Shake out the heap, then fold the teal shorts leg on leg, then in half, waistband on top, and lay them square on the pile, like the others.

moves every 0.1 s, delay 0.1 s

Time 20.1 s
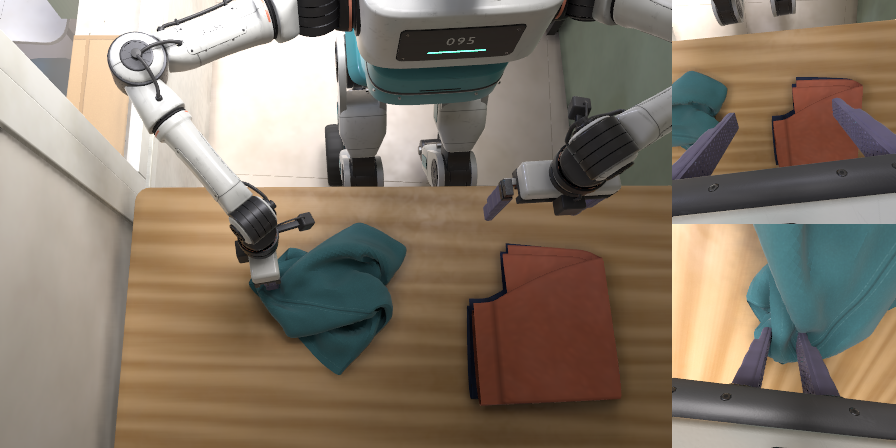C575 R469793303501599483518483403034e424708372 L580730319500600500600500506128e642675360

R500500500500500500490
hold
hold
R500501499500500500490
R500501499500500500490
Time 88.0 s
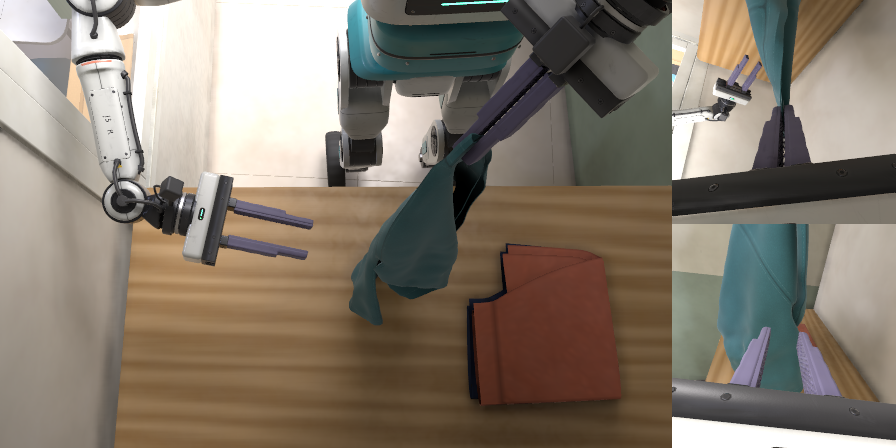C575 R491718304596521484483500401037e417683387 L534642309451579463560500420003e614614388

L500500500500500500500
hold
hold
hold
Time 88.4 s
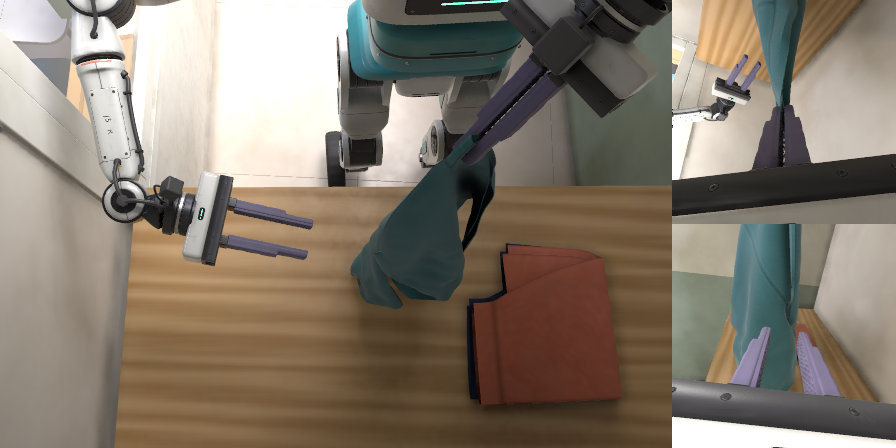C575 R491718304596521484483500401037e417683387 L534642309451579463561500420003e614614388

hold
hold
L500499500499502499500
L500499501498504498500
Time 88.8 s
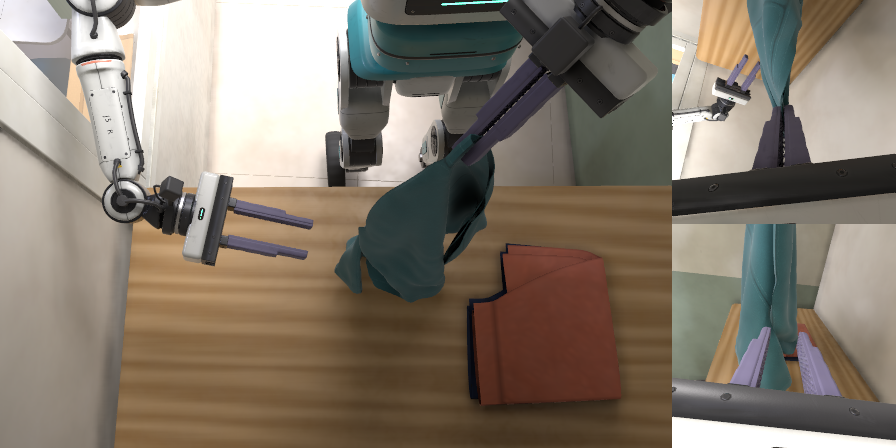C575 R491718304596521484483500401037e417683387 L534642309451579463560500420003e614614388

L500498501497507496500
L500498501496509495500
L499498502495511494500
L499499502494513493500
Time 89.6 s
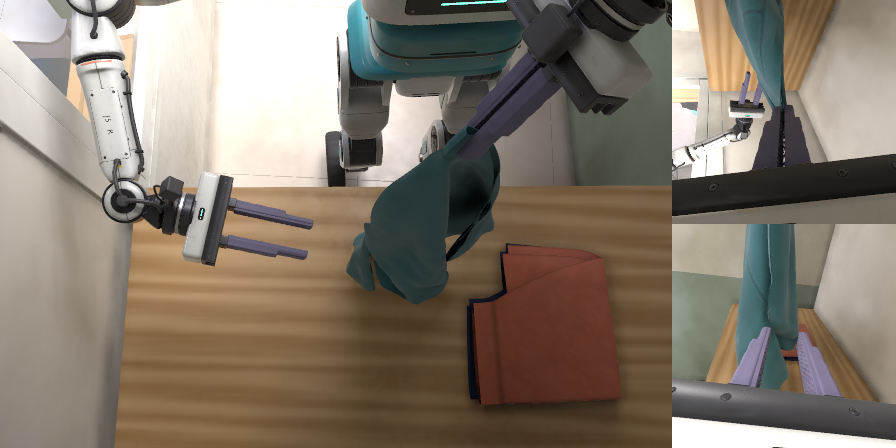C575 R491718304596521484483500401037e417683387 L534641310453582467533481407003e612616383

L499498502493515493500
L499499502494514494500
L500500502494514494500
L500499502493514494500
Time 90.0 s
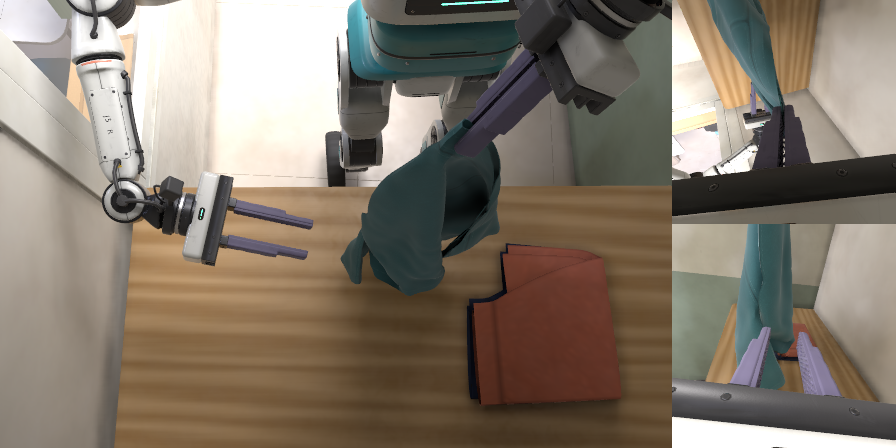C575 R491718304596521484483500401037e417683387 L534641311455584469506468405003e612617381

L500499503493514495500
L500500503493515495500
L500500502493515495500
L500500502493514494500
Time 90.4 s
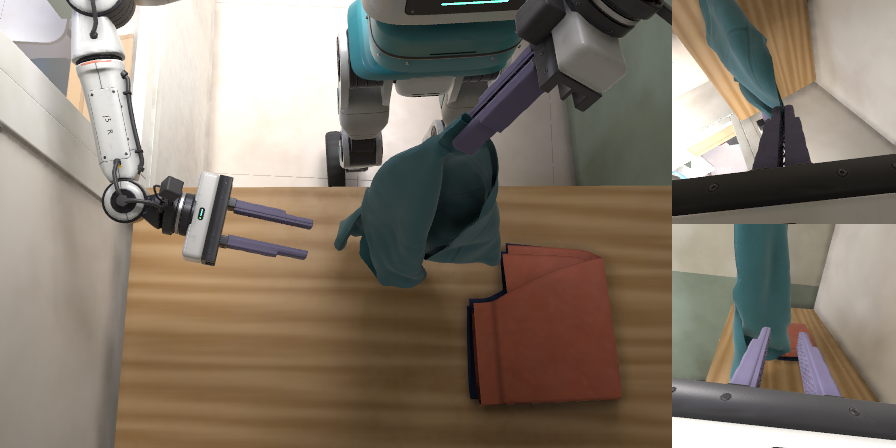C575 R491718304596521484483500401037e417683387 L534641312455584470485460410003e612617380

L500500502493514495500
L500501503493515495500e501500500
L501501503493515495500
L500500503493514495500
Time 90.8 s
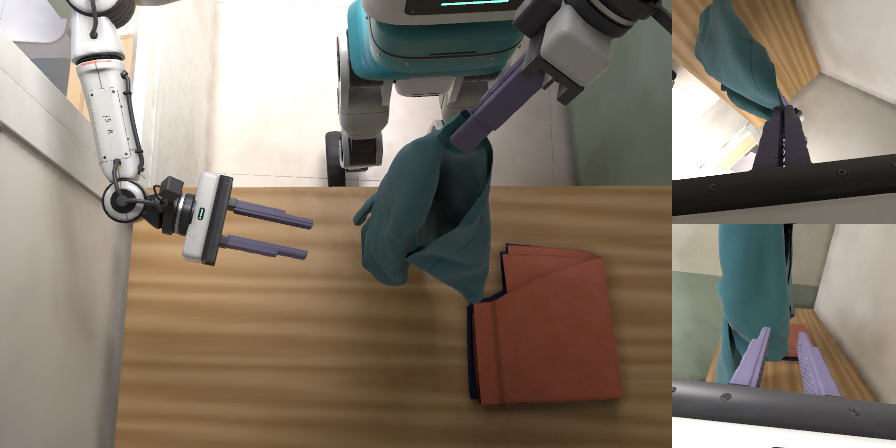C575 R491718304596521484483500401037e417683387 L534642313455585471463453420003e613618379

L500500502494512496500
L500500502495511497500
L500500501496508497500
L500500501497506498500
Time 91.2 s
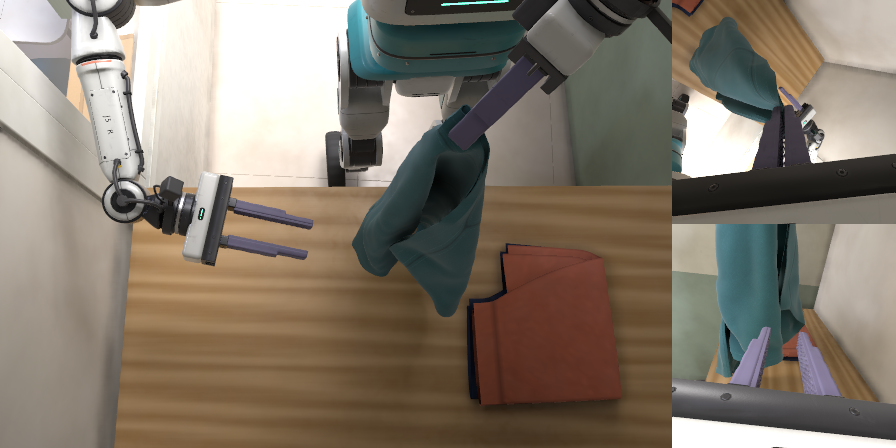C575 R491718304596521484483500401037e417683387 L534642314455585472444449435003e614618378

L500500501498503499500
hold
hold
hold
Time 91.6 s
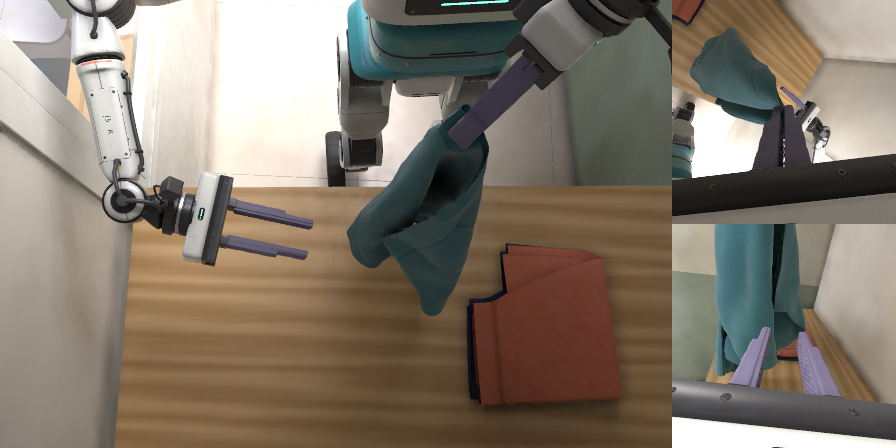C575 R491718304596521484483500401037e417683387 L534642314455585472441448438003e614618378

hold
hold
hold
hold
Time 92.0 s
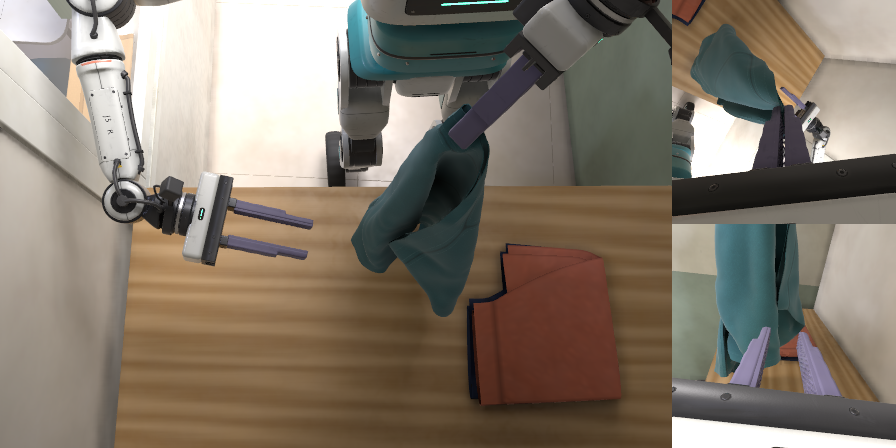C575 R491718304596521484483500401037e417683387 L534642314455585472441448438003e614618378

hold
hold
hold
hold
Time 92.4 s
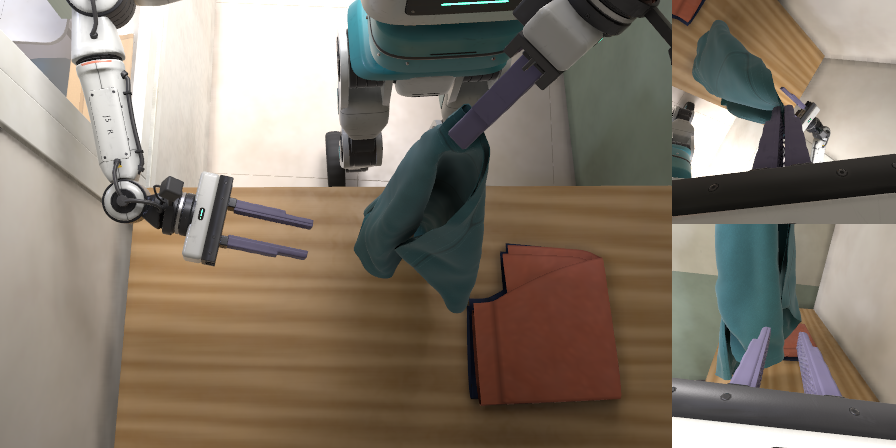C575 R491718304596521484483500401037e417683387 L534642314455585472441448438003e614618378

hold
hold
hold
hold
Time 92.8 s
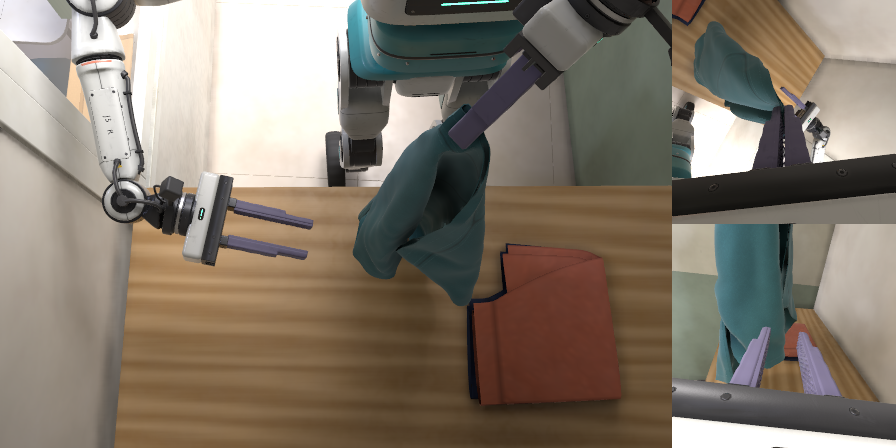C575 R491718304596521484483500401037e417683387 L534642314455585472441448438003e614618378

hold
L500499500
hold
hold
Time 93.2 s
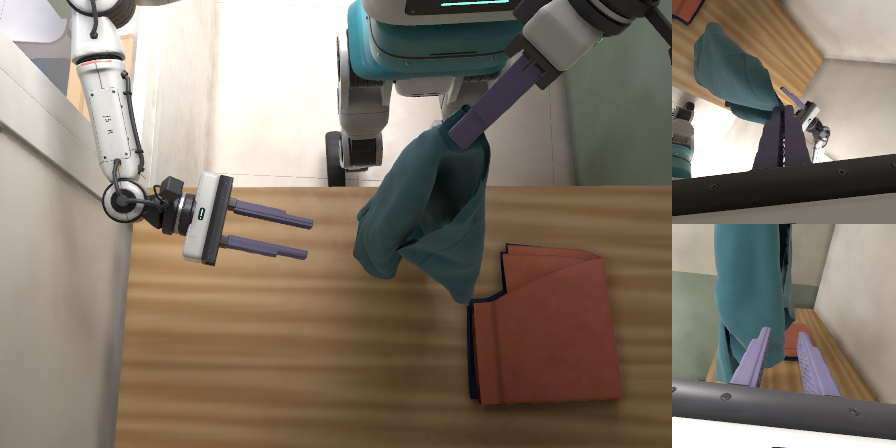C575 R491718304596521484483500401037e417683387 L534642314455585472441448438003e614618378

hold
hold
hold
hold
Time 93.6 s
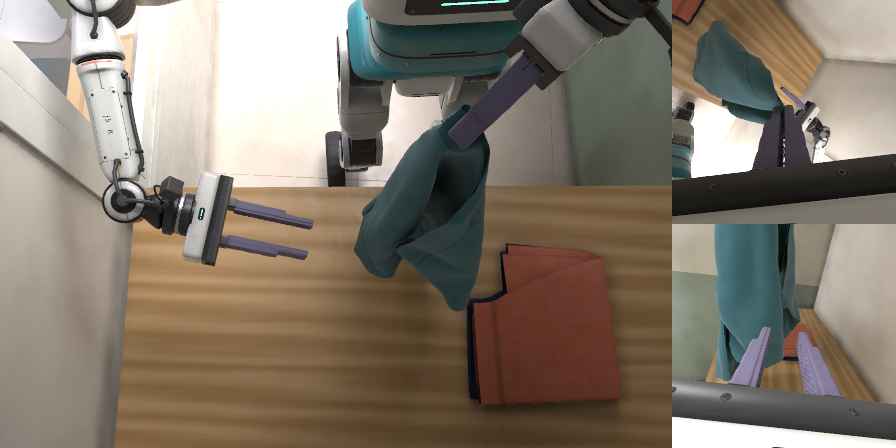C575 R491718304596521484483500401037e417683387 L534642314455585472441448438003e614618378

hold
hold
hold
hold
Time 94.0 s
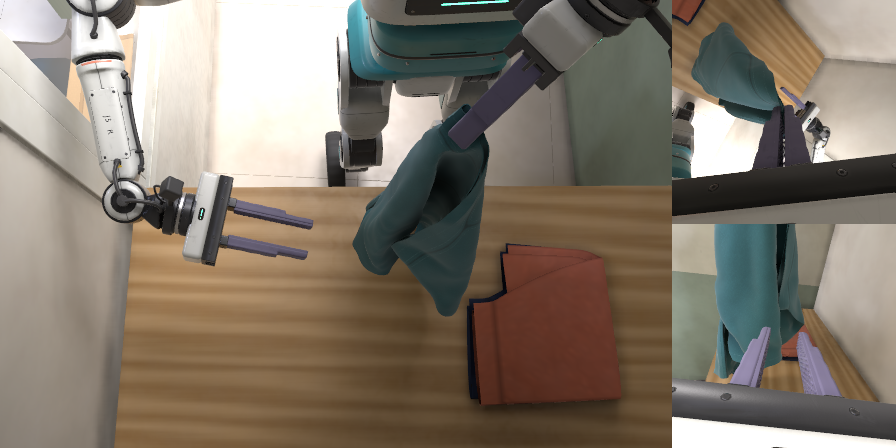C575 R491718304596521484483500401037e417683387 L534642314455585472441448438003e614618378

hold
hold
hold
hold
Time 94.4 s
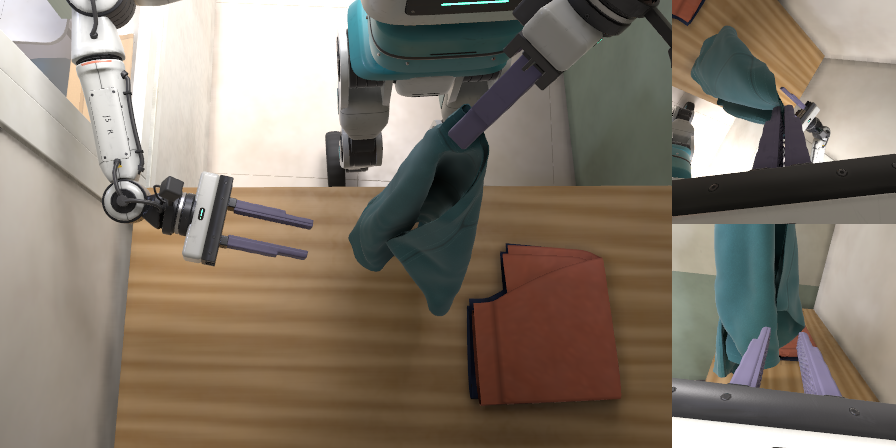C575 R491718304596521484483500401037e417683387 L534642314455585472441448438003e614618378

hold
R502500499500499500500 L500499502502500501500
R504499499500498500500 L500500503504498502500
R506499498500496500500 L500500504506497502500
R508499497500495499500 L500500505508496503500
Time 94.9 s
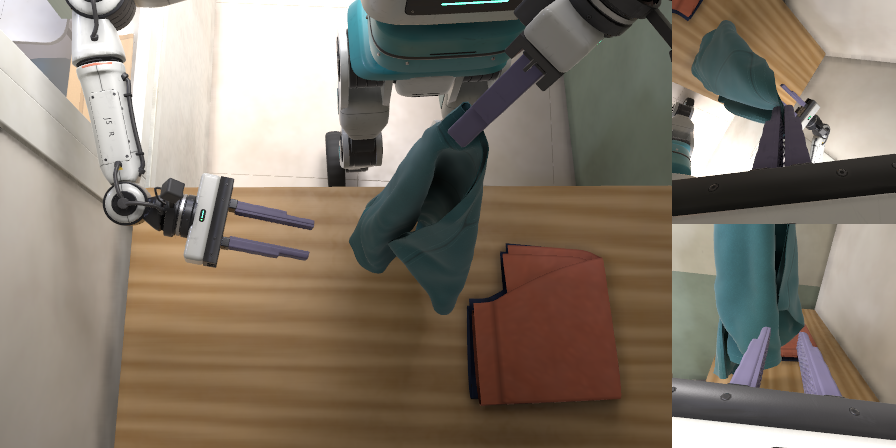C575 R492717304597521486485500401037e418683384 L534642315454585474443450435003e614619377

R508499496500494499500 L499500506509496503500
R508499497500494500500 L500500506509496503500
R508499497499494500500 L500500506510496503500
R509499497500495499500 L500500506510496504500
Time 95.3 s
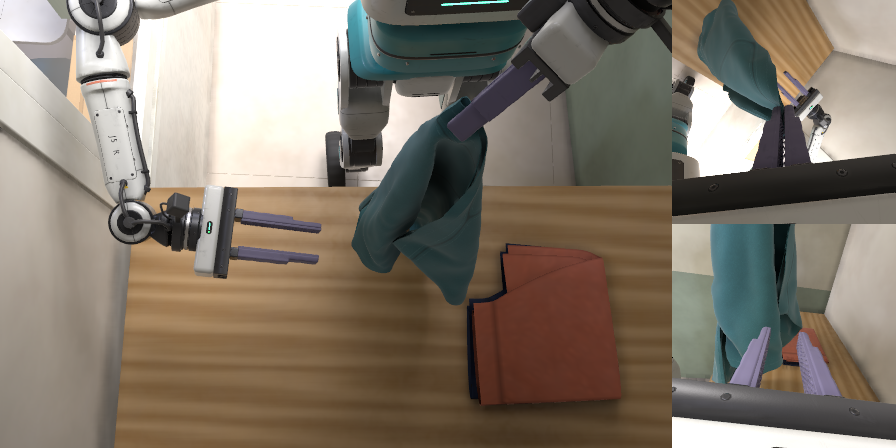C575 R495717303598520493493501400037e420682378 L533642317452586482449456426003e613620376

R508500496500495499500 L499500506509496504500
R508499496500494500500 L500500506509495503500
R508499497500494500500 L500499506509495503500
R508499497500495499500 L500500506509496503500
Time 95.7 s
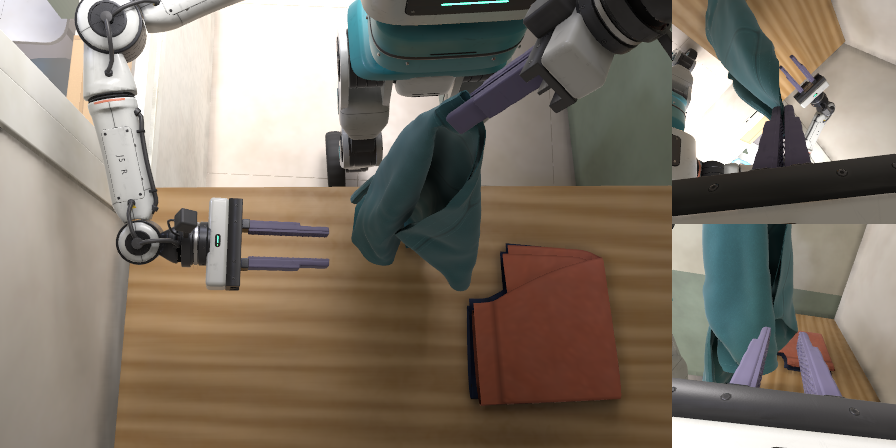C575 R500717301598519503503500400037e425681369 L533643320449585492457466416003e613622373

R508499497500495499500 L499500506510496504500
R508499497500494500500 L499499506510496504500
R508499496500494500500 L500499506509496503500
R508499496500494500500 L500499506509496503500
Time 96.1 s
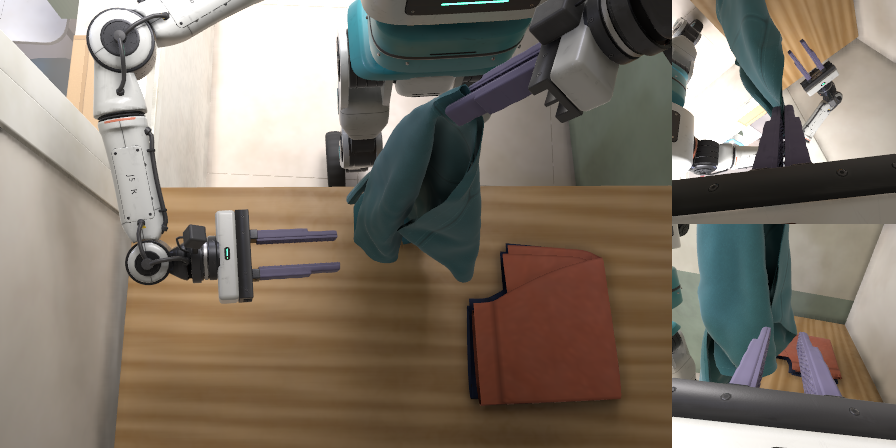C575 R503716299598519512512500401037e430681362 L533643322444583501464477410003e615623371

R507499497500495499500 L499499506509496503500
R507499497500495499500 L499500506509496503500
R508500496500494500500 L499500506510495504500
R508500497500494500500 L500499505509496504500
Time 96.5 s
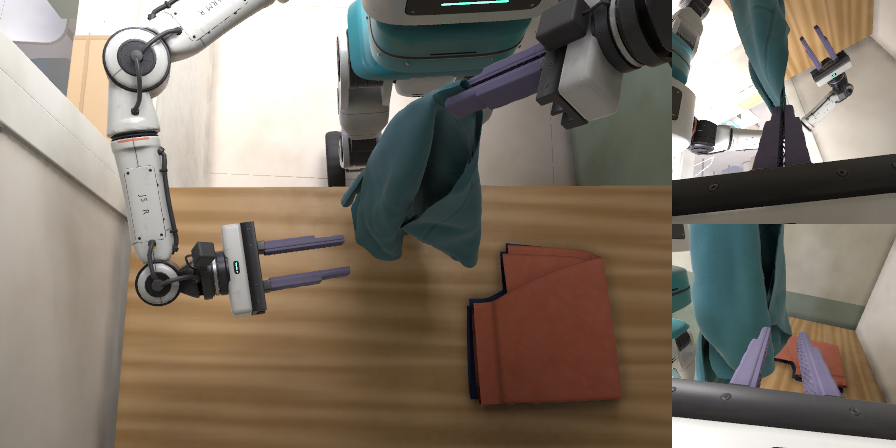C575 R506716298596518520520500402037e436682355 L532643325441580508471488405003e617624370

R507499498500496500500 L500498504507497503500
R504499498500497500500 L499499504506498502500
hold
L500500500501499500500
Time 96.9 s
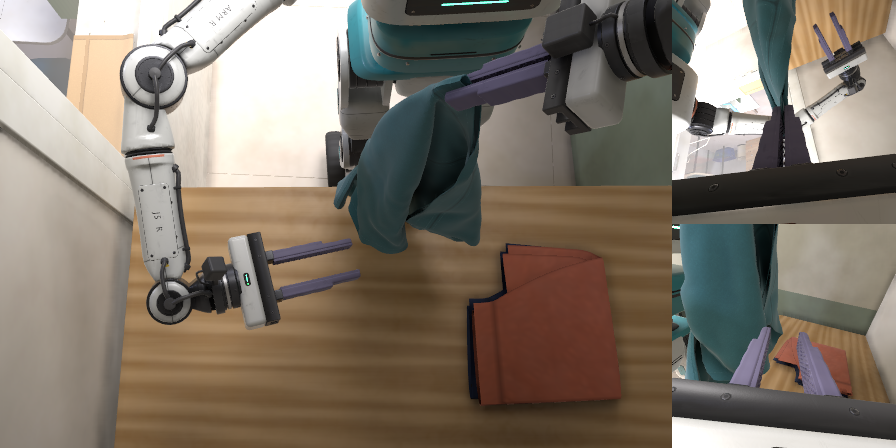C575 R508716297595518526526500404037e440683351 L532643327437577513475497403003e618625369

hold
hold
hold
L501499500
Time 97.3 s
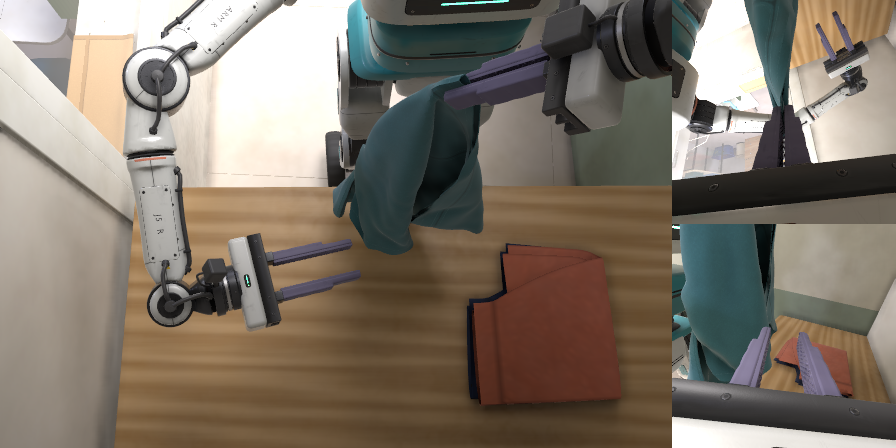C575 R508716297595518526526500403037e440683351 L532643327437577513476497403003e618625369

hold
hold
hold
hold
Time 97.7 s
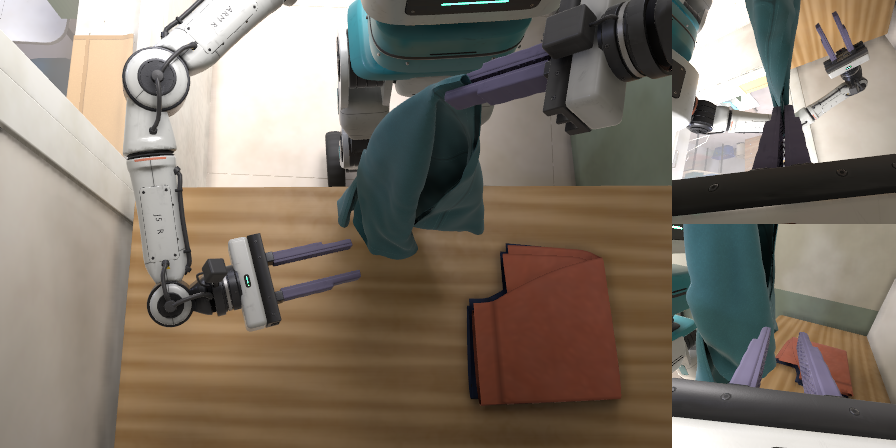C575 R508716297595518526526500403037e440683351 L533643327437577513476497403003e618625369

hold
hold
hold
hold
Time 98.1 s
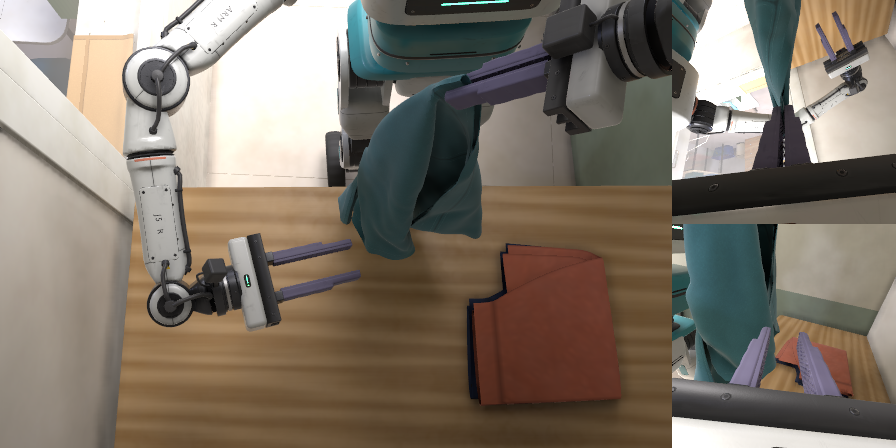C575 R508716297595518526526500403037e440683351 L533643327437577513476497403003e618625369

hold
hold
hold
hold
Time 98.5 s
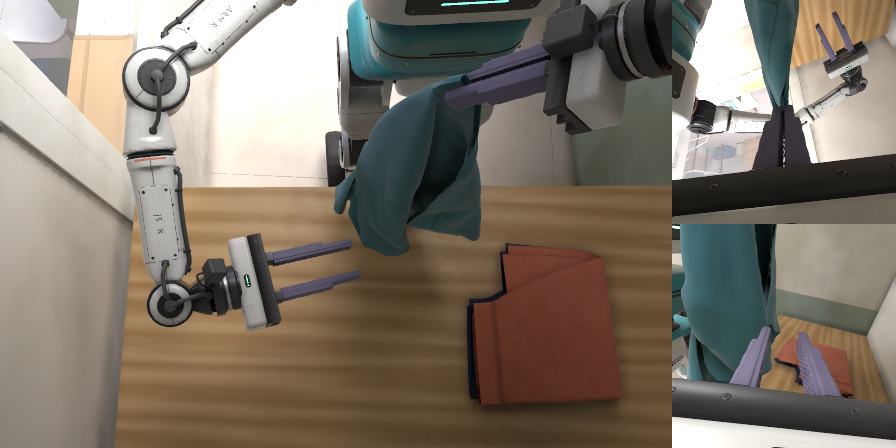C575 R508716297595518526526500403037e440683351 L533643327437577513476497403003e618625369

hold
hold
hold
hold
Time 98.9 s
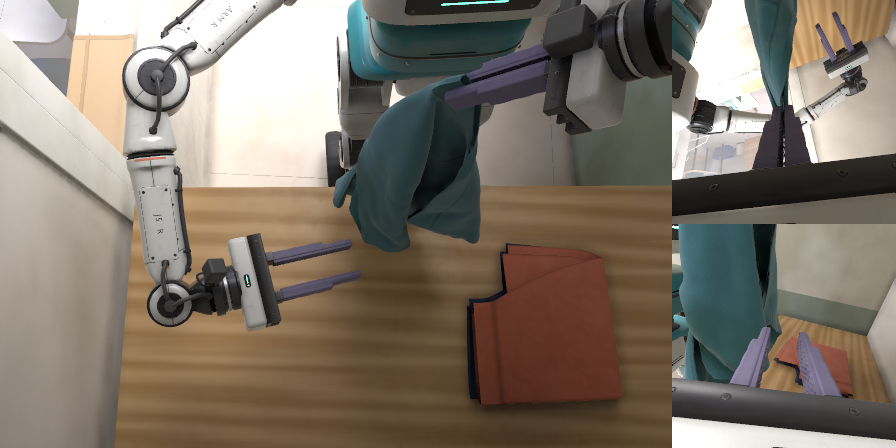C575 R508716297595518526526500403037e440683351 L533643327437577513476497403003e618625369

hold
hold
hold
hold
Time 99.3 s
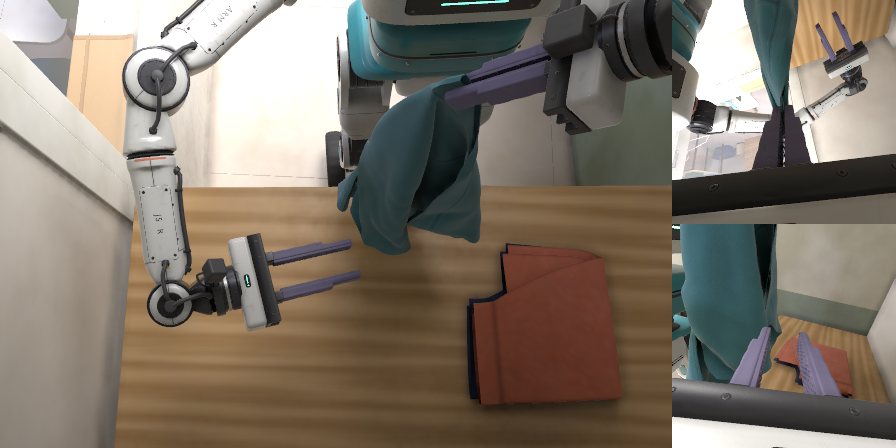C575 R508716297595518526526500403037e440683351 L533643327437577513476497403003e618625369

hold
hold
hold
hold
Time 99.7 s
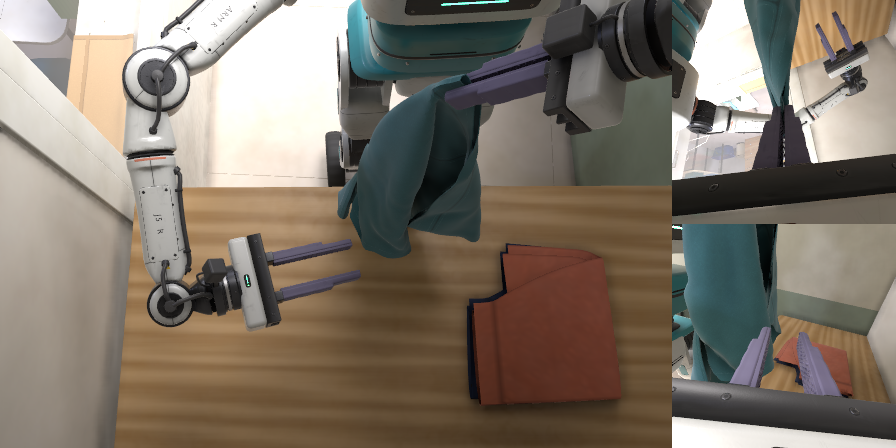C575 R508716297595518526526500403037e440683351 L533643327437577513476497403003e618625369

hold
hold
hold
hold
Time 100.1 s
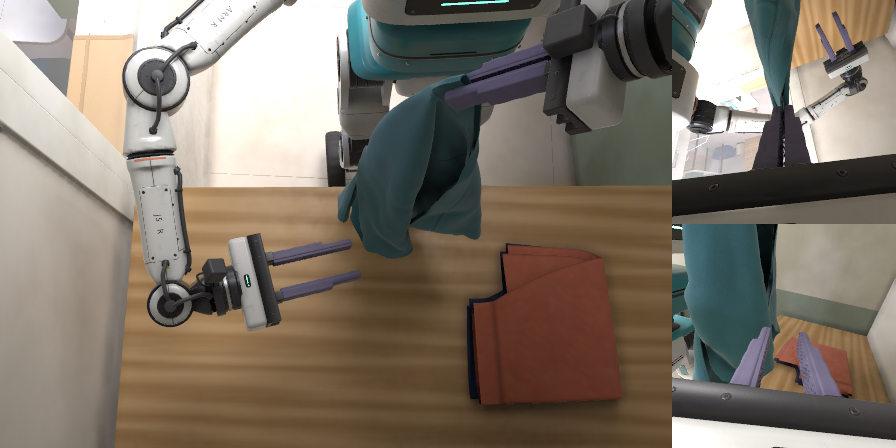C575 R508716297595518526526500403037e440683351 L533643327437577513476497403003e618625369

hold
hold
hold
hold
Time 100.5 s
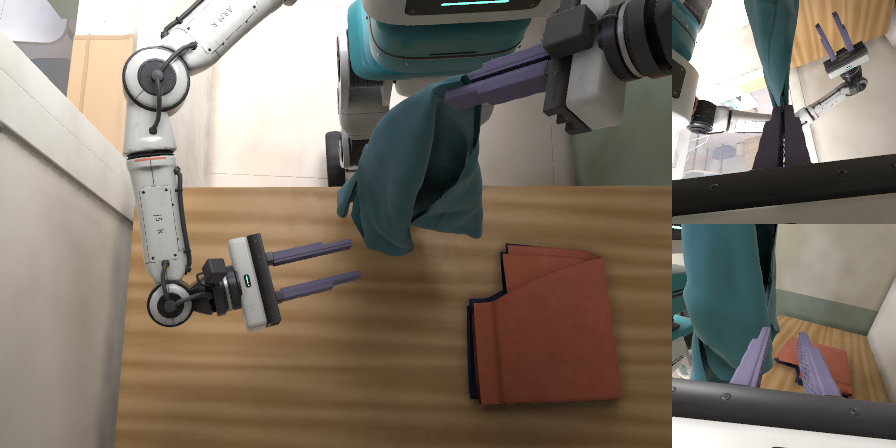C575 R508716297595518526526500403037e440683351 L533643327437577513476497403003e618625369

hold
hold
hold
hold
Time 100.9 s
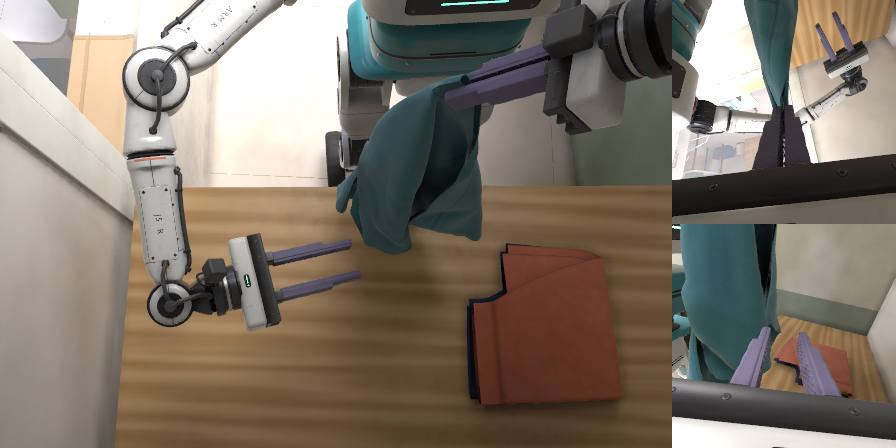C575 R508716297595518526526500403037e440683351 L533643327437577513476497403003e618625369

hold
hold
hold
hold
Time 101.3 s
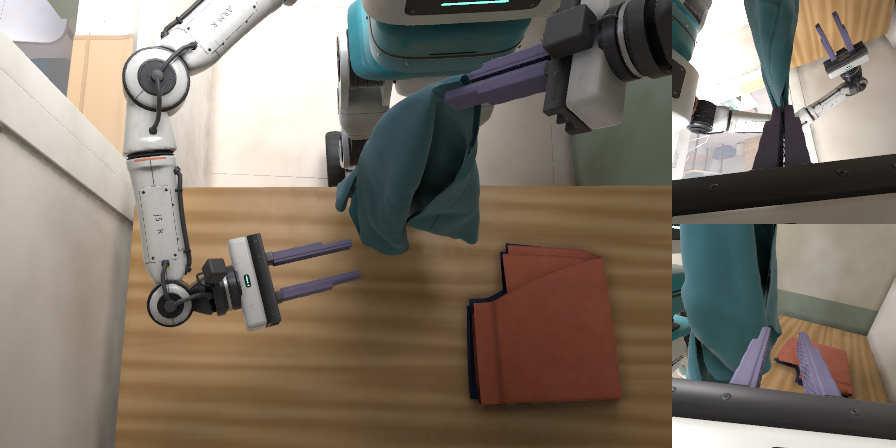C575 R508716297595518526526500403037e440683351 L533643327437577513476497403003e618625369

hold
hold
hold
hold
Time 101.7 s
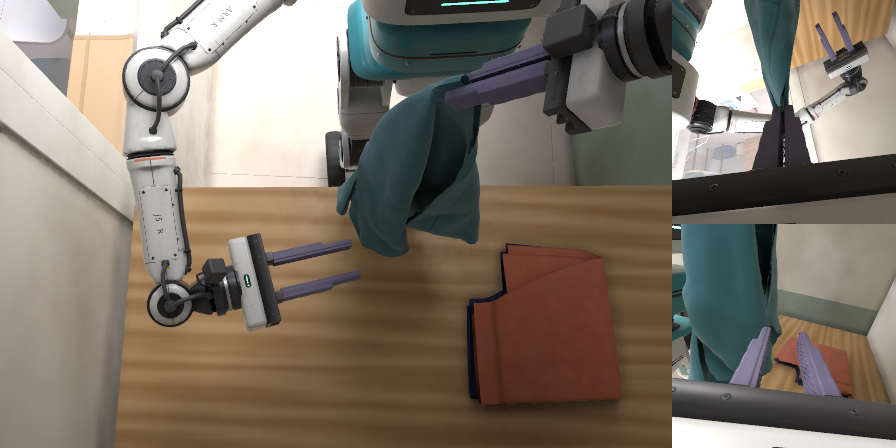C575 R508716297595518526526500403037e440683351 L533643327437577513476497403003e618625369

hold
hold
hold
hold
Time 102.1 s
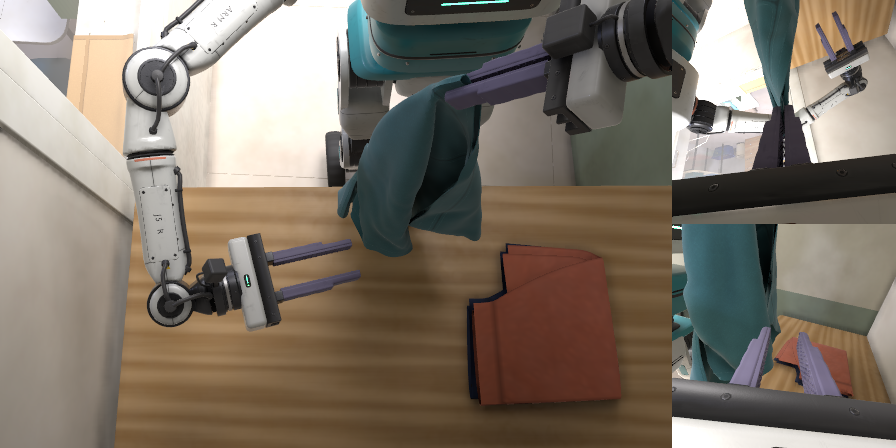C575 R508716297595518526526500403037e440683351 L533643327437577513476497403003e618625369

hold
hold
hold
R503493501
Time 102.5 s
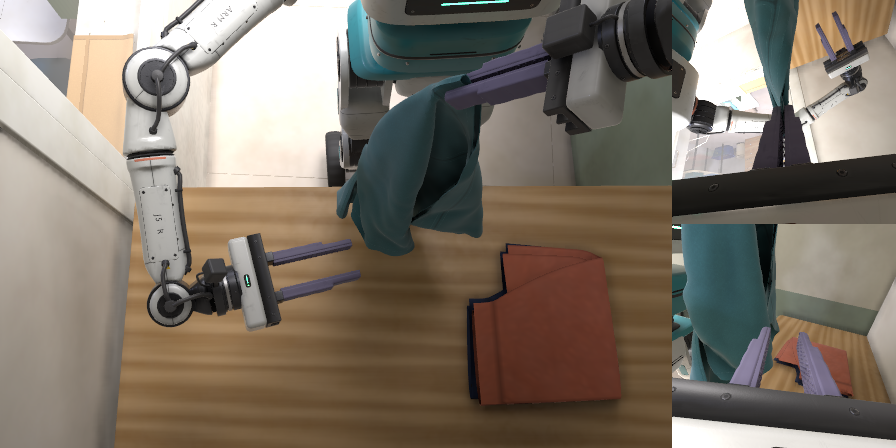C575 R508716297595518526526500403037e440683351 L533643327437577513476497403003e618625369

R505484501e499490501
R508477502499499501500e500483502
R511473504499499502500e498483504
R513474505499499502500
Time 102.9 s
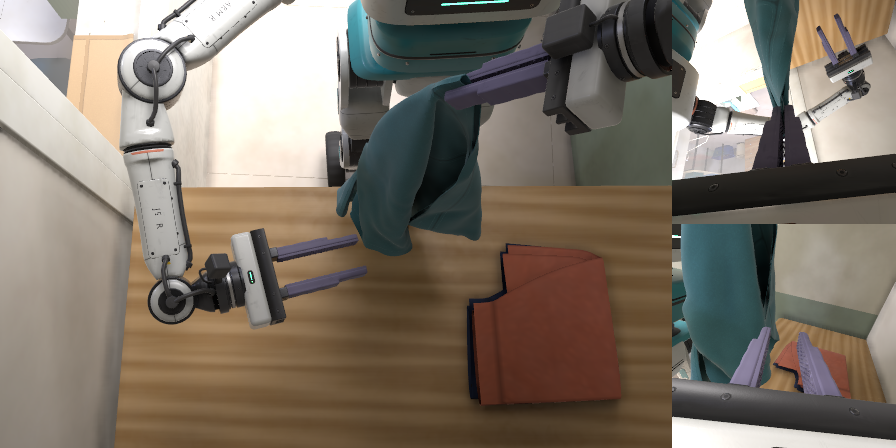C575 R512707298594519527527500404037e439677352 L533643327437577513476497403003e618625369

R513476506500499502500
R513480507500499502500
R514484507
R515488508499499501500
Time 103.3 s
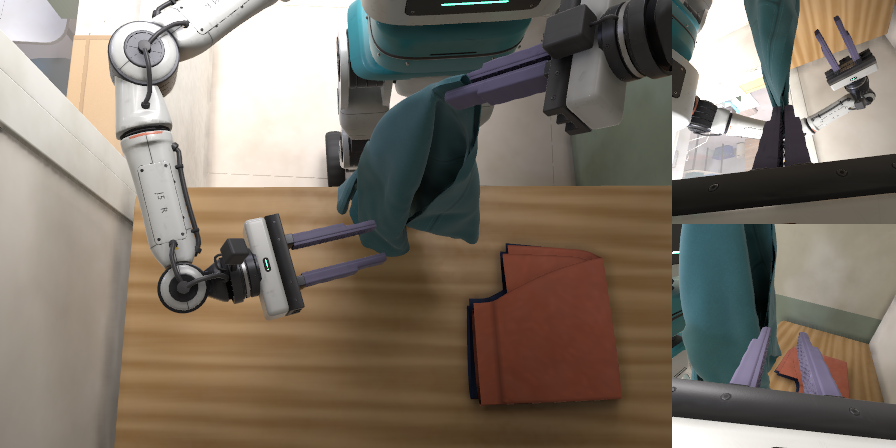C575 R518698300594522527528500404037e438672354 L533643327437577513476497403003e618625369

R516492508499499501500
R517496509500499501500
R517500510
R518503512500500501500e498495503
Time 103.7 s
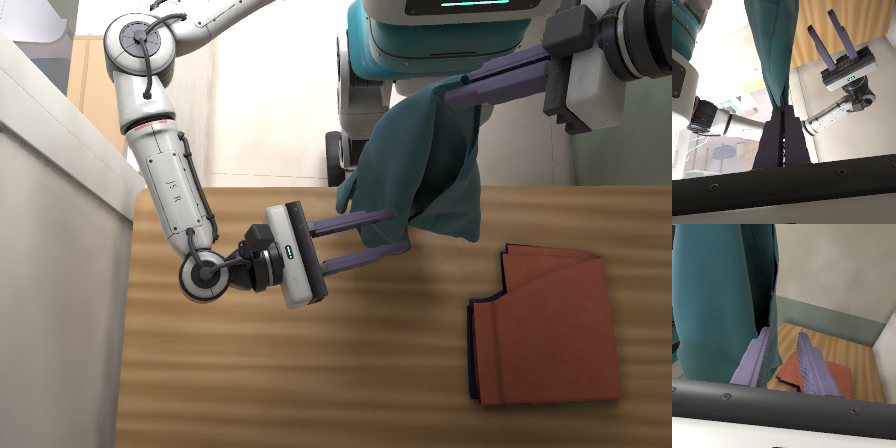C575 R525696304593524529530500404037e438671355 L533643327437577513476497403003e618625369

R519505513e498495503
R521506512e499499501
R521507511
R521507509
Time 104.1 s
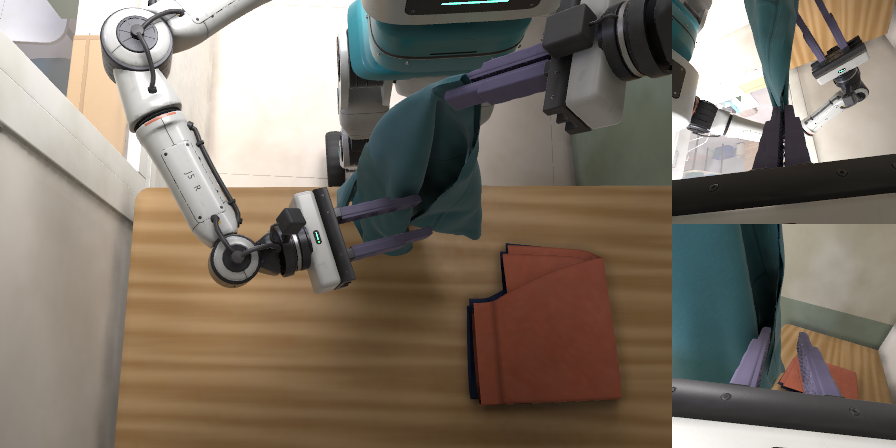C575 R534699310593524529529501404037e437670356 L533643327437577513476497403003e618625369

R521506508
R518504506
R513503504e504497497
R507502502
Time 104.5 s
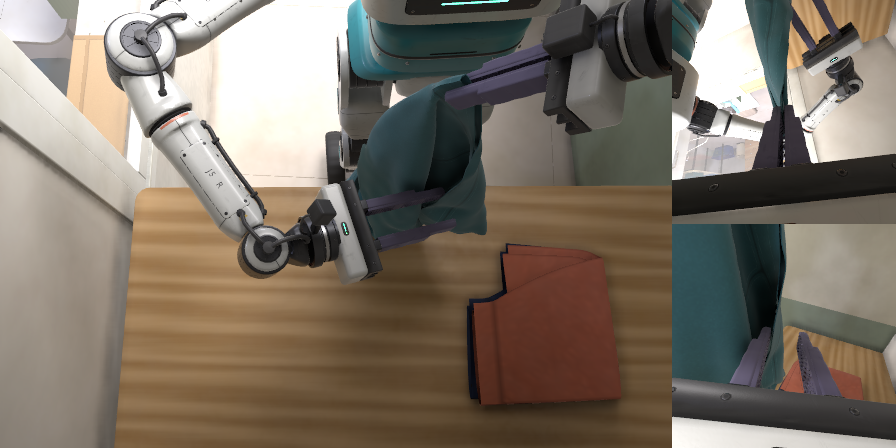C575 R542701312593524529530500404037e438670355 L533643327437577513476497403003e618625369

hold
hold
hold
hold
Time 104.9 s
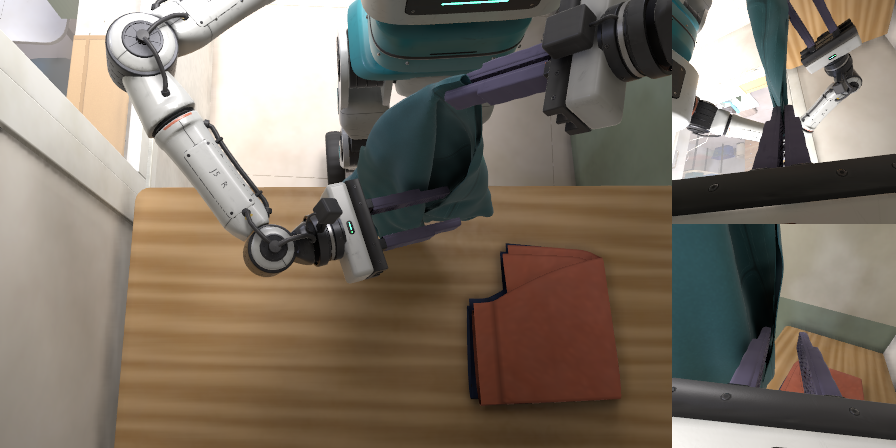C575 R543701312593524529529500404037e439669354 L532643327437577513476497403003e618625369

hold
hold
hold
hold
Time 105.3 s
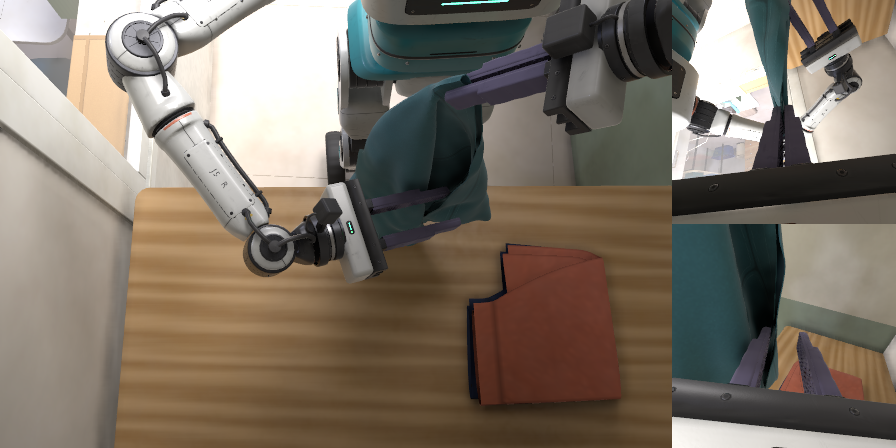C575 R543701312593524529529500404037e439669354 L533643327437577513476497403003e618625369

hold
hold
hold
hold
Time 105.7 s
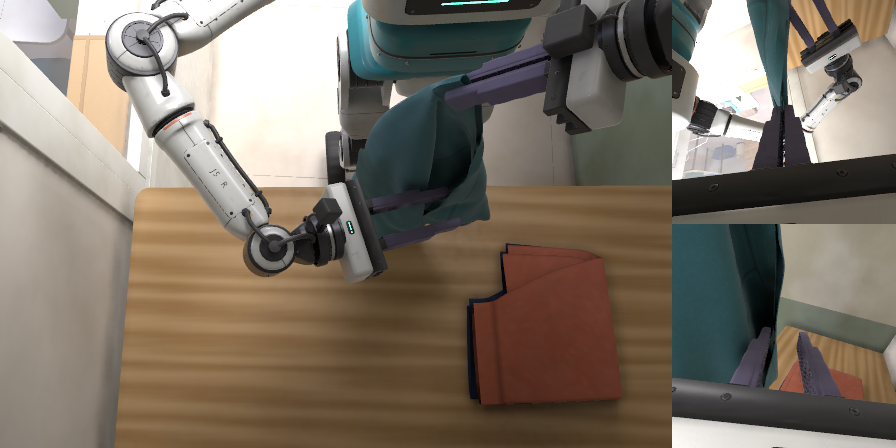C575 R543701312593524529529500404037e439669354 L533643327437577513476497403003e618625369

hold
hold
hold
hold
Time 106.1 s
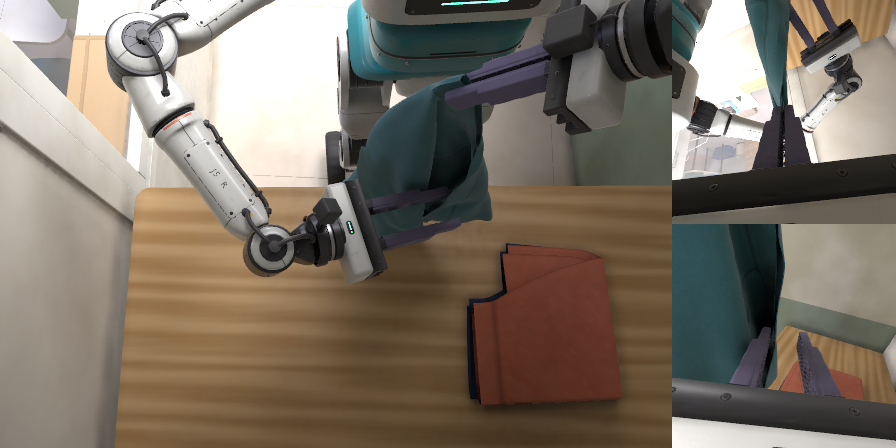C575 R543701312593524529529500404037e439669354 L533643327437577513476497403003e618625369

hold
hold
hold
hold
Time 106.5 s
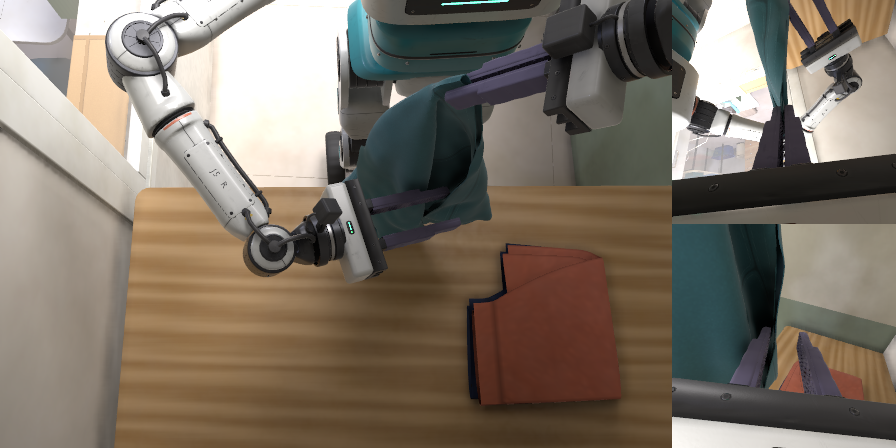C575 R543701312593524529529500404037e439669354 L533643327437577513476497403003e618625369

hold
hold
hold
hold
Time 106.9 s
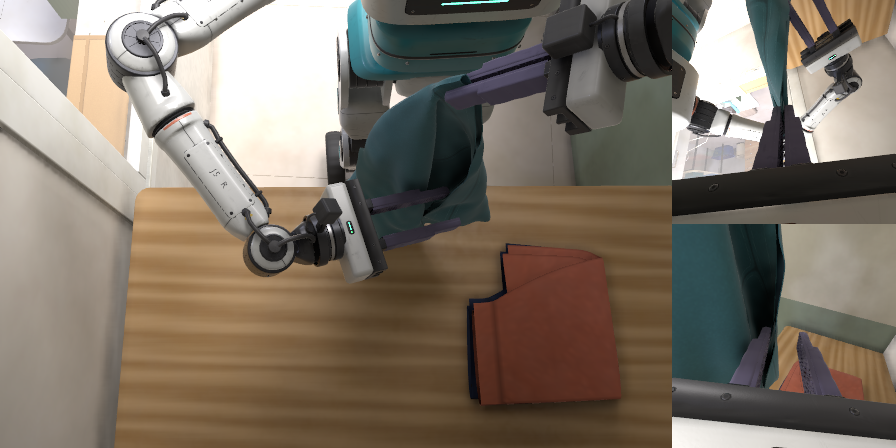C575 R543701312593524529529500404037e439669354 L533643327437577513476497403003e618625369

hold
hold
hold
hold
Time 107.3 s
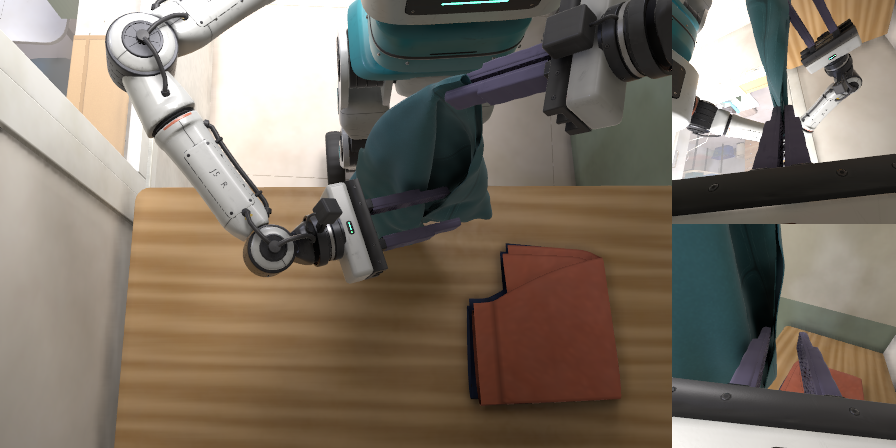C575 R543701312593524529529500404037e439669354 L533643327437577513476497403003e618625369

hold
hold
hold
hold
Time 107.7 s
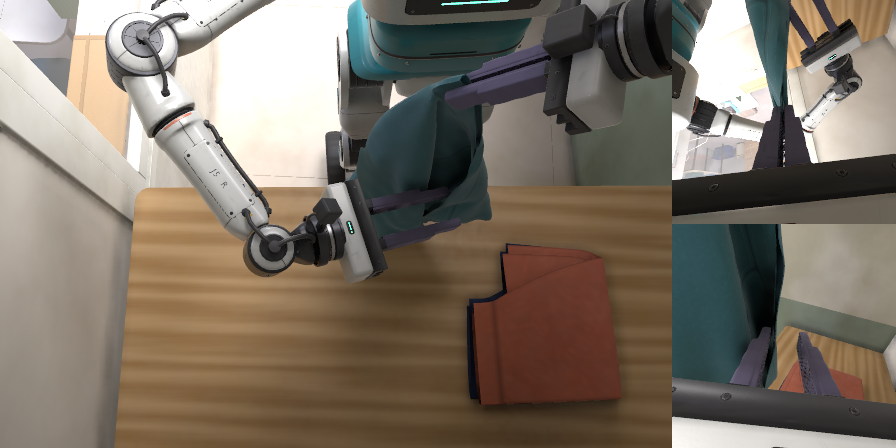C575 R543701312593524529529500404037e439669354 L533643327437577513476497403003e618625369

hold
hold
hold
hold
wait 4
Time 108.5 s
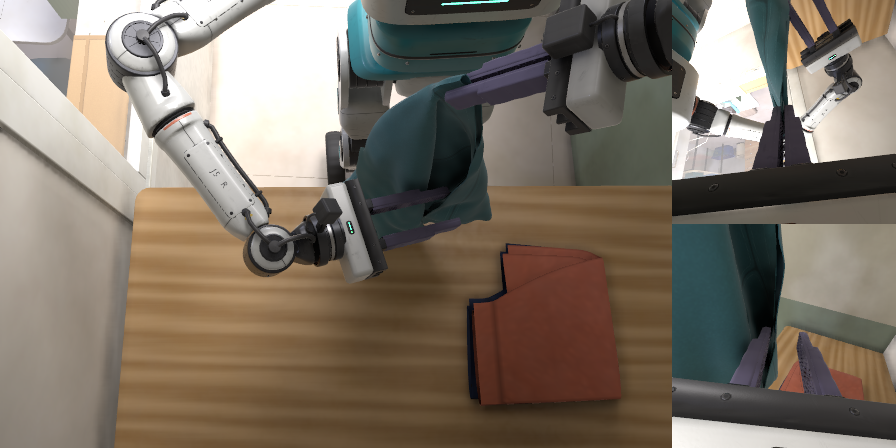C575 R543701312593524529529500404037e439669354 L533643327437577513476497403003e618625369

hold
hold
hold
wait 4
R501500500500498500500
